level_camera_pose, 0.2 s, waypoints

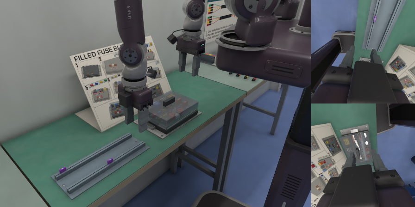R 128 348 874, 0 100 0, 73 0 -69, 50. L -56 417 616, 0 100 0, -73 0 69, 50. Base. Camera 554, 0 49 87, 100 -1 0
R532587468500600500573500431050 L486604404500600500427500569050 B500500500

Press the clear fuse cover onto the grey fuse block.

done
